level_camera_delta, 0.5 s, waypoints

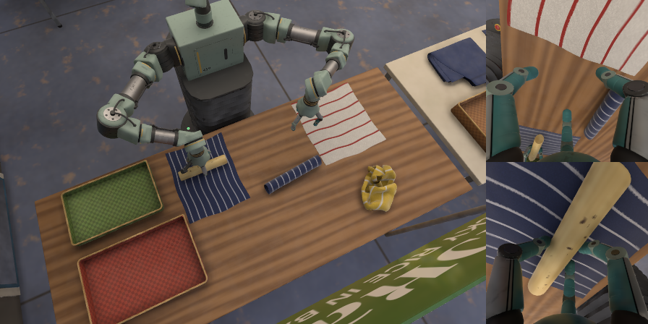R -177 1171 453, 1 100 -2, -39 2 92, 42, tips 0 -36 147, 19 17 144, -19 17 144. L 271 1084 635, 0 100 0, 96 0 -28, 99, tips 0 58 147, 50 -29 147, -50 -29 147. Base. Camera 1203, 0 93 37, 100 -1 0

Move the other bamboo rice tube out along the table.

R499506501500500500485t500516496i495491497m505491497 L500500500500500500501t500500500i500500500m500500500 B500500500
